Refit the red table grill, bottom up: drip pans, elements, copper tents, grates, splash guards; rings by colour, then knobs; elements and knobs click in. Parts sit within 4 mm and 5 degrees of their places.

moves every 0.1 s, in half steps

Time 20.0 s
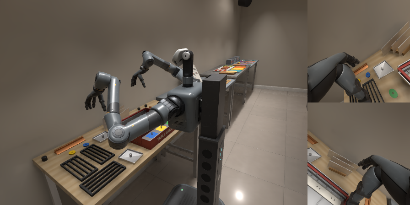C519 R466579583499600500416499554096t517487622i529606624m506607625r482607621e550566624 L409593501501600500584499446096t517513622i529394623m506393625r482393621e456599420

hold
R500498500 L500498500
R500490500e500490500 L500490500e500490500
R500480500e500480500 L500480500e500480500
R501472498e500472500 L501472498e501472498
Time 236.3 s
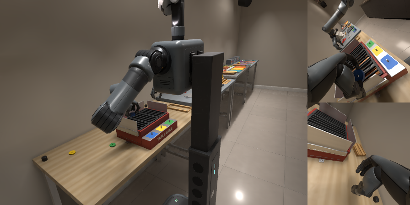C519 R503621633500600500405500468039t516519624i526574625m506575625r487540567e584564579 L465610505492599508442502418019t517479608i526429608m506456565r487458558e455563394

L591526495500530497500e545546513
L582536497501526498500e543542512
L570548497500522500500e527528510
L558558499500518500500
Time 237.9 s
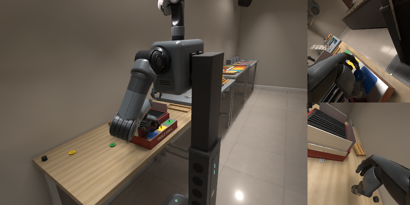C519 R503621633500600500405500468039t516519624i526574625m506575625r487540567e584564579 L492639503492599506421497439019t517479608i526429609m506456565r487458558e468577401

L505506496490500510500
L503506500
L500506500
L500508500
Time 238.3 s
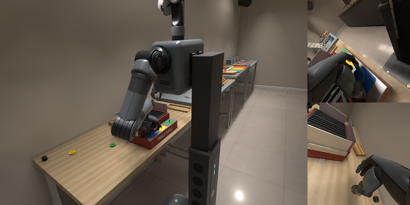C519 R503622633500600500405500468039t516519624i526574625m506575625r487540567e584564579 L492641503488599503421492439019t517479608i526429608m506456565r487458558e468578402

L500510497
L500512500e510504500
L500514500
hold
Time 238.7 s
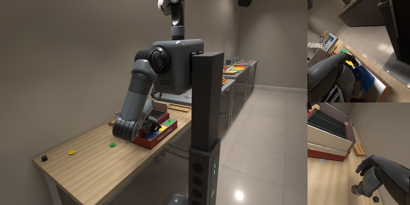C519 R503621633500600500405500468039t516519624i526574625m506575625r487540567e584564579 L492642502488599503421492439017t517478607i526433608m506456565r487458558e470579402

Lt501497500i500502500
Lt500497500
hold
hold
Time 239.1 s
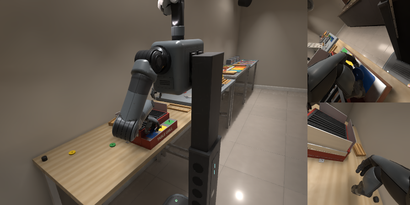C519 R503621633500600500405500468039t516519624i526574625m506575625r487540567e584564579 L492642503488599503421492439015t517477607i526434608m506456565r487458558e470579402

L503498500
L503490500
L501484498t501496499i500503500
L498482499t500498500i500501501m500500501r500500501
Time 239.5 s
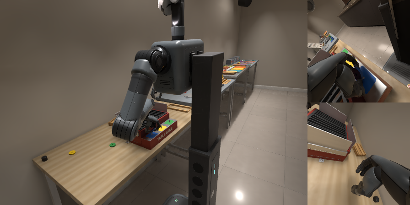C519 R503622633500600500405500468039t516519624i526574625m506575625r487540567e584564579 L492640502488599503421492439012t518474607i526435608m506456565r487458558e469578402

L500488500t500498500i500501500m500500502
Li500501500r500501502
Lt500498500m500500502r500501502
L500500500m500500502
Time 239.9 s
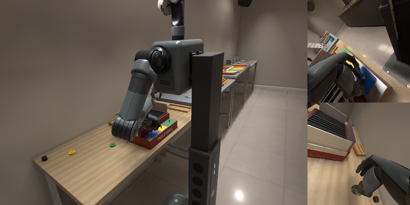C519 R503621633500600500405500468039t516519624i526574625m506575625r487540567e584564579 L492639502488599503421492439011t517473607i526436608m506456567r487458560e469578402

L500498500i500502500
L500490497t500498500
L496482495i500502500
L487484480t500498499i500502499
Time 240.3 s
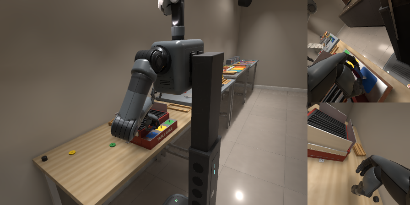C519 R503622633500600500405500468039t516519624i526574625m506575625r487540567e584564579 L492637502488599503421493439009t517472608i525437608m506456568r487459560e469577401

L476492465t500497499
L467496453i500502499m500500499
L462498447
L463500443i500502500r500500499
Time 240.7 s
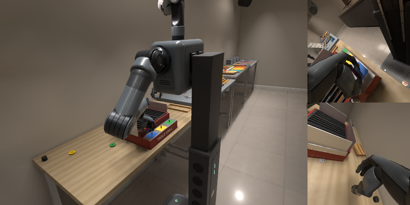C519 R503621633500600500405500468039t516519624i526574625m506575625r487540567e584564579 L484636491489599503421493439007t517471607i525438608m506456567r487459560e466570393

L462502444499500502500i500502500
L458504449500500503500t501498500i500502500
L455508454502500504500t500498499i500502499m500500499
L451514459502500507500t500497501i500503501m500500508r500501507
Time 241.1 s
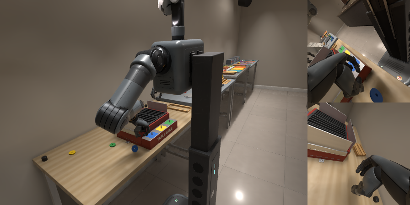C519 R503621633500600500405500468039t516519624i526574625m506575625r487540567e584564579 L476636482487599503421492439004t518469607i525440608m506456567r487459560e463559384

L448518466503500512500t500497501i500503501
L445524477505500516500t500497501i500503501e504482485
L458522486505500514500t500496500i500505500m500500502e506494492
Li500505500e504500498
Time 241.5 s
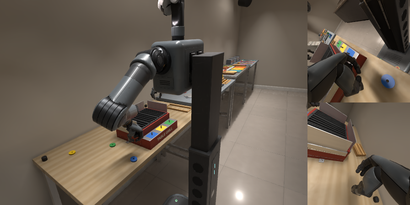C519 R503622633500600500405500468039t516519624i526574625m506575625r487540567e584564579 L466641476478597507423486438000t518465608i525444609m506456575r487460566e462554381

L496502499t500496500i500505500
Lt500496500i500504500
Lt500496500
L500492497t500504500i501493500
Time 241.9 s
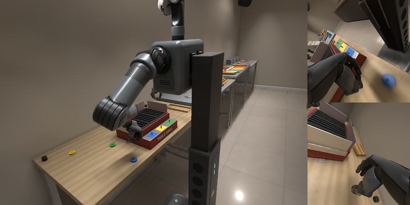C519 R503622633500600500405500468039t516519624i526574625m506575625r487540567e584564579 L465641476477597507423486438000t517461608i524449609m506456575r487460566e463554381

L499476494501500498500t500511500i501487500
L498472486502498494500t500516500i502482500
L494490471501494488500t500518500i502482500
L492518457503490482500t500515501i502485501
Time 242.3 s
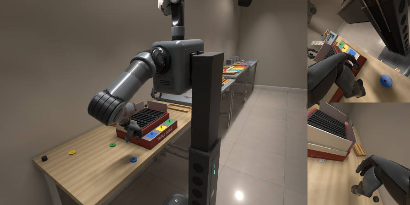C519 R503622633500600500405500468039t516519624i526574625m506575625r487540567e584564579 L464638472482598507424491436020t517479608i526428609m506456575r487460566e461547378

L488554446506488479500
L488574446506488479500
L492568464504492485500t500502500
L498550483500496493500
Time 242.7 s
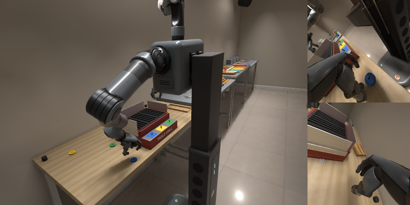C519 R503621633500600500405500468039t516519624i526574625m506575625r487540567e584564579 L463652463494599510429503430030t517485609i527422610m506456575r487460566e460546378

L499526494500498497500
hold
hold
hold
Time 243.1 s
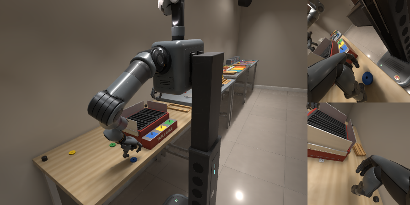C519 R503622633500600500405500468039t516519624i526574625m506575625r487540567e584564579 L463654462495599509429503430030t517486609i527422610m506456575r487460566e461548379

L500514500
L501530498
L503540500
L502542501
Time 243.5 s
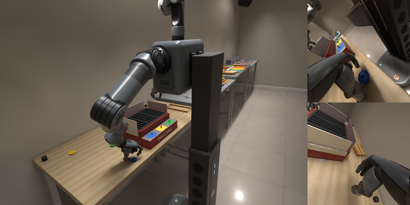C519 R503621633500600500405500468039t516519624i526574625m506575625r487540567e584564579 L463660462495599509429503430030t517486609i527422610m506456575r487460566e461551380

L502536501
L500524500
L498510499
hold
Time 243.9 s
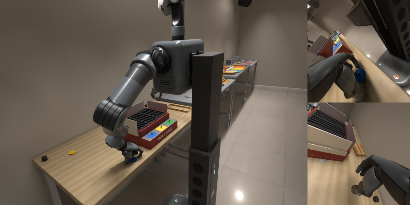C519 R503621633500600500405500468039t516519624i526574625m506575625r487540567e584564579 L463664462495599509429503430030t517486608i527422610m506456575r487460566e462555382

Lt500495499i500505499
hold
hold
L500502500t500496500i500505500
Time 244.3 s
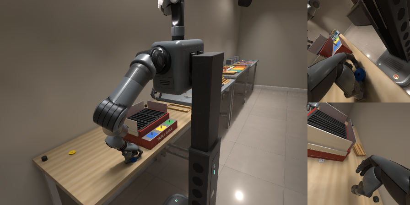C519 R503622633500600500405500468039t516519624i526574625m506575625r487540567e584564579 L463664462495599509429503430024t517482607i526426608m506456575r487460566e462555382

hold
Lt500497500i500504500
Lt500501500i500501500m500500499
Lt500498499i500502499m500500497r500500497
hold
Lt501496499i500504499m500500497r500500497
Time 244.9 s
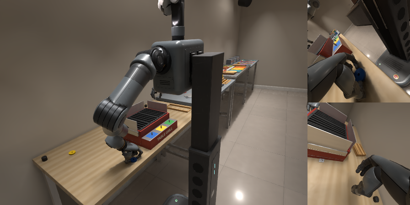C519 R503622633500600500405500468039t516519624i526574625m506575625r487540567e584564579 L463664462495599509429503430021t517480607i526428608m506456573r487460564e462555382

Lm500500497r500500497
Lm500500497r500500497
Lt500497500m500500497r500500497
L500496500m500500497r500500497
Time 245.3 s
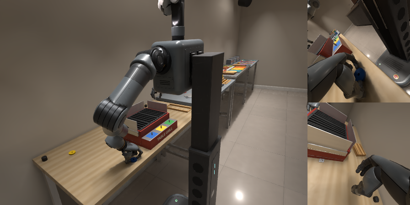C519 R503622633500600500405500468039t516519624i526574625m506575625r487540567e584564579 L463664462495599509429503430020t518479607i526429608m506456570r487460561e462555382

L500490500
L500484500m500500497r500499498
L500482500
L500478500
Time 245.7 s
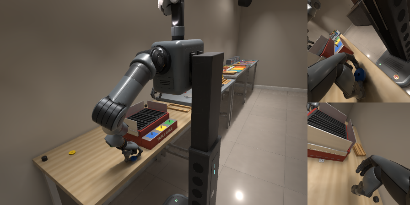C519 R503621633500600500405500468039t516519624i526574625m506575625r487540567e584564579 L463662462495599509429503430020t517479608i526429609m506456566r487459558e462553381

L500470500
L504452505500502500500
L509428512
L515412524500502500500
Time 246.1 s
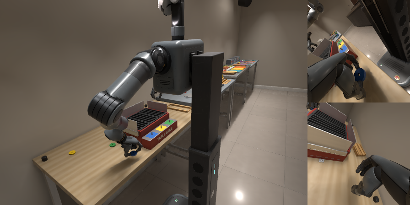C519 R503621633500600500405500468039t516519624i526574625m506575625r487540567e584564579 L464651463495599509428503430020t517479608i526429609m506456565r487459558e460547378

L525410536500504500500
L535418551500504500500
L543428562500504500500
L548440573500506500500e507550518
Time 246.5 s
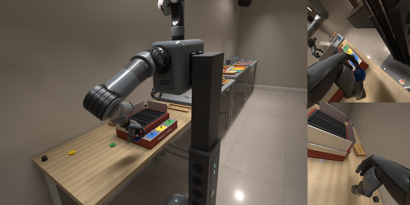C519 R503621633500600500405500468039t516519624i526574625m506575625r487540567e584564579 L471633474495599509426502432020t517479608i526429609m506456565r487459558e459543378

L551452578500506500500
L555464581501506498500
L555476581501506498500
L551490575500506500500
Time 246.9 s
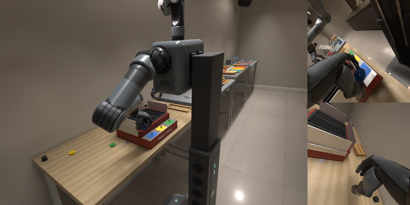C519 R503621633500600500405500468039t516519624i526574625m506575625r487540567e584564579 L482625491496599510423503436020t517479608i526429609m506456565r487459558e460560387

L543508562500506500500
L534528548
L527546535503502500500
L518554523502502501500
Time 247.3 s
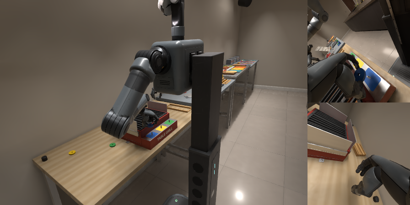C519 R503622633500600500405500468039t516519624i526574625m506575625r487540567e584564579 L490631502496599510421503439020t517479608i526429609m506456565r487459558e462572398

L509554512500502500500
L505542504
hold
L500504500
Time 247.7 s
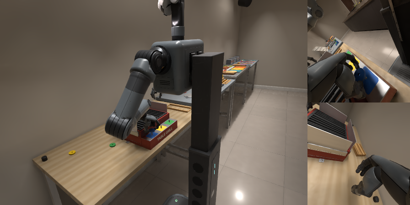C519 R503622633500600500405500468039t516519624i526574625m506575625r487540567e584564579 L491639504496599510421503439020t517479608i526429609m506456565r487459558e464575401

L498500499e507502498
hold
hold
L500504500498500499500
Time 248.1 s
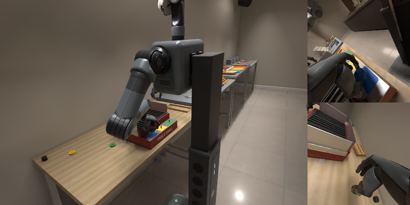C519 R503621633500600500405500468039t516519624i526574625m506575625r487540567e584564579 L491639503496599510421503439020t517479608i526429609m506456565r487459558e465575400

L500508500
L500508500498500499500
L501508498
L501508498
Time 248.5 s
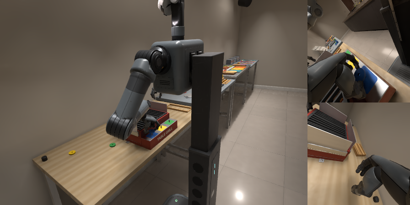C519 R503622633500600500405500468039t516519624i526574625m506575625r487540567e584564579 L491641503497600509421503439020t517479608i526429609m506456565r487459558e465575401

L500508500
L500510500
L500510500
hold
